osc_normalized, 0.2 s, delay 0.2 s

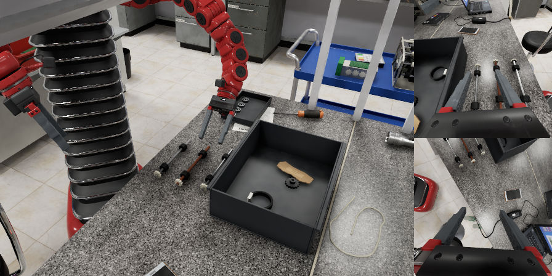R 675 -6 283, 17 40 -90, 95 17 26, 80. L 564 394 122, 62 -54 -57, -66 -75 0, 56. Camera 1351 131 732, -77 24 -59, 30 95 1

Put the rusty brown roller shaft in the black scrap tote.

[0.000, 0.000, 0.000, 0.000, 0.000, 0.000, -1.00, -0.021, -0.061, -0.083, 0.017, 0.017, -0.011, -0.39]
